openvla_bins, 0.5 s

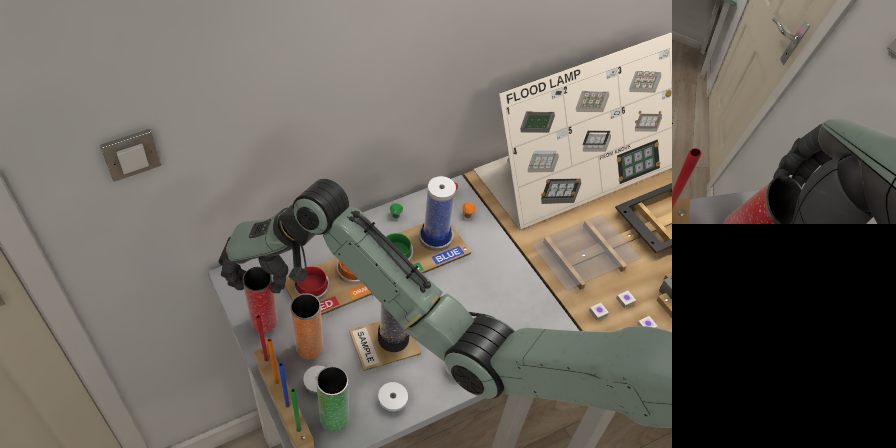R -142 105 1430, 2 62 79, -96 -19 18, 46, tips 20 22 148, 31 87 150, 8 87 149, -13 48 75. Camera 1339, -2 -61 -79

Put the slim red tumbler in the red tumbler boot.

174 67 122 128 128 128 68 127 129 128 128 127 129 128 127 129 128 129 125
